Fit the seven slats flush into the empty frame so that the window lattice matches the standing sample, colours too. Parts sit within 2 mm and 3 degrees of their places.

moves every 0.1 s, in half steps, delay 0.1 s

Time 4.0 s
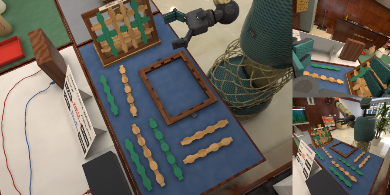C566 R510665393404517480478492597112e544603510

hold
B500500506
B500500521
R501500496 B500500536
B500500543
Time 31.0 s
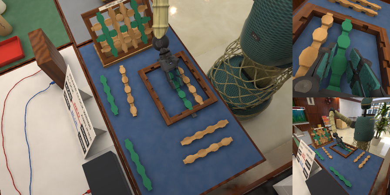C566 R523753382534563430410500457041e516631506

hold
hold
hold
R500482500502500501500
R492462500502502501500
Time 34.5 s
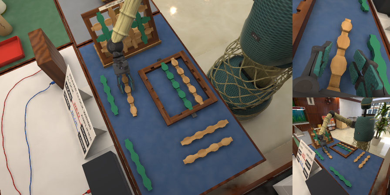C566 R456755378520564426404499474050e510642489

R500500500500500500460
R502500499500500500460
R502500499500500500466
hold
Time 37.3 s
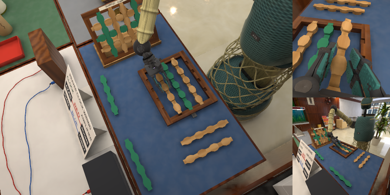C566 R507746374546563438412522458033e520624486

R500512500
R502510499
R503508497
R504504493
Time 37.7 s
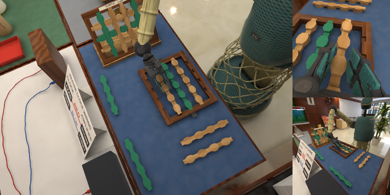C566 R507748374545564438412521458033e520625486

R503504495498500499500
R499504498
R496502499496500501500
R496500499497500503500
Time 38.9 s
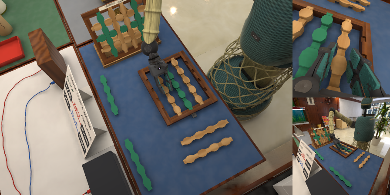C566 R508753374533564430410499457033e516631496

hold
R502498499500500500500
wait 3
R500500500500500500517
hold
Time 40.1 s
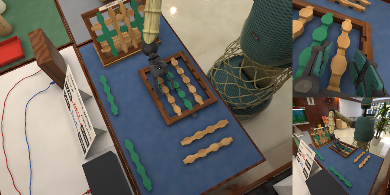C566 R508753375533564430410499457050e515631496

R492464500
R462452495
R427452488502502501500
R401460484
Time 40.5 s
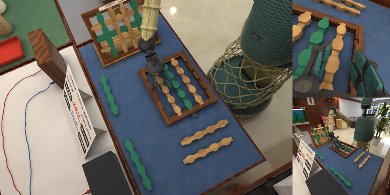C566 R500744374532564430410499457050e519625494

R394472480500502500500
R388482482499504498500
R386488482500504500500
R385490480
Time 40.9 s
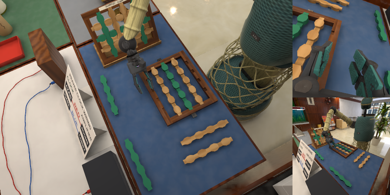C566 R476739370532564430409500459050e517629486

R387496480500504500500
R388500482
R388504482498504501500
R392508481499504502500
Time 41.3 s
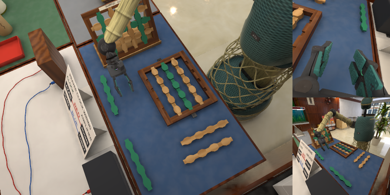C566 R451739367531564430408501460050e512641476

R398514481499504502500
R426518486
R457518493500504500500
R483510496
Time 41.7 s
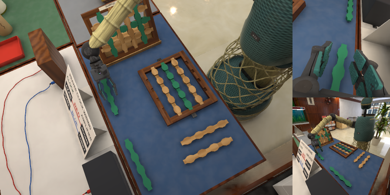C566 R434742365530565430408501462050e508655467

hold
R499500498
hold
R500504500
R499526502
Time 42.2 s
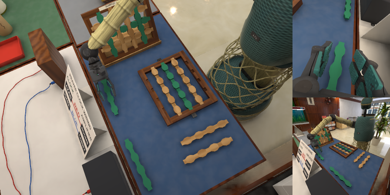C566 R434743364529564429407500462050e508656467

R497548505
R497552503
R500538500
R502522499
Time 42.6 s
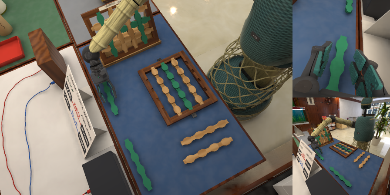C566 R433752365529564429407500462050e506662466

R502514499
hold
hold
R502498499
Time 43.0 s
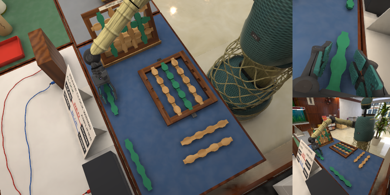C566 R433755365529564429407500462050e506663466

hold
hold
hold
R502498499498500501460
R502498499498500501460
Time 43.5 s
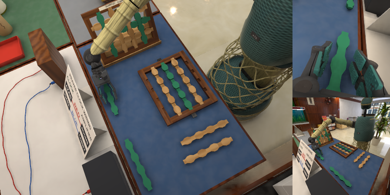C566 R433755365529564429407500462050e506663466

R500500500500500500460
R500500500500500500462
hold
hold
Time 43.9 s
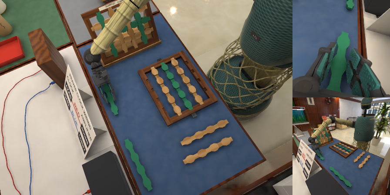C566 R433754365529564429407500462033e506663467

hold
hold
R500480500
R504460501502502499500
R524446512502514501500
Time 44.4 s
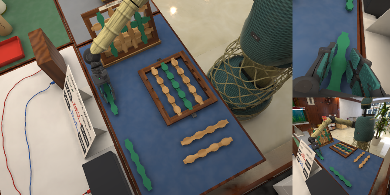C566 R433751365529564429407500463033e506660467

R547446523501528502500
R565452535500540500500
R572468539499544498500
R577482540501548498500
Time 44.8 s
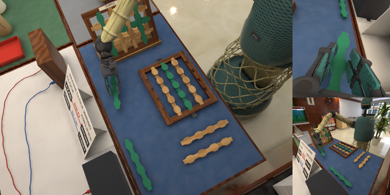C566 R446741371508564423401499490033e513636484

R579488543502548499500
R582488545502550499500
R583492542500550500500
R581498543499548498500
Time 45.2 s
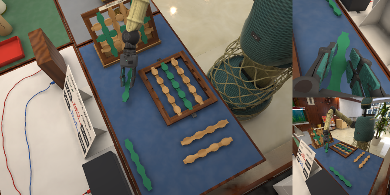C566 R464739380479564426404499527033e519627507

R581500543499548496500e487552611
R579502543499550496500e485558586
R581502541498550499500e484554558
R581506541498550499500e486542526
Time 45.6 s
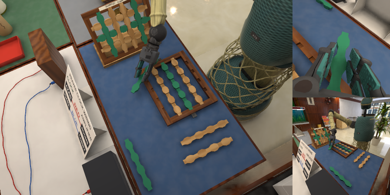C566 R482739389454564438420502561033e516639527

R579510541498550499500e487526497
R578518540498550499500e484516471
R576522536498548499500e483510449
R557528529498538501500e483510444
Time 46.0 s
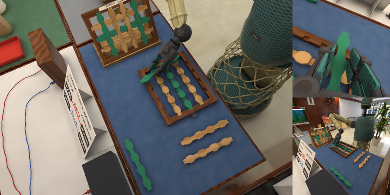C566 R499741398436563457447505585033e513643524

R535532516498524501500e485512450
R516524506500512500500e490510468
Re496504485
hold
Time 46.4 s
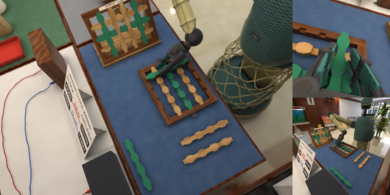C566 R504746401431563464458505591033e511645517

R499500498
hold
hold
R501510498498500499500
R503518495497500497500
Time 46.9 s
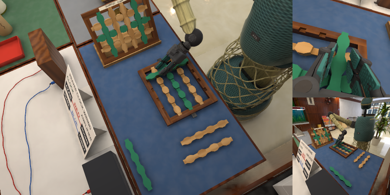C566 R504747400431563464458506590033e510646517

R501520498497500497500
R500516500497500497500
R501512502
R500508500
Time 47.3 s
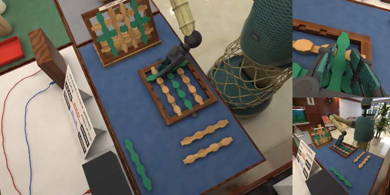C566 R504750400432563462458508590033e509649517

R498504501
R499504502504500501500
R500506500510500506500
R501510498514500507500
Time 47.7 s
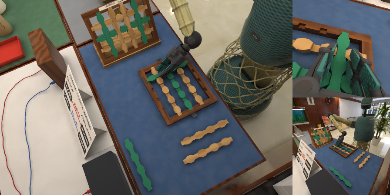C566 R504751400432563464457505590033e509649515

R501510498512500505500
hold
R501502502
hold
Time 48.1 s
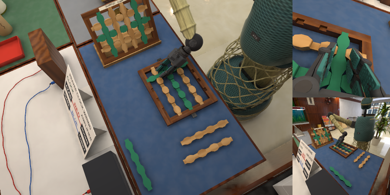C566 R505752400430564467457500590033e509647511

R500500500
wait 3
R500500500500500500517
hold
hold
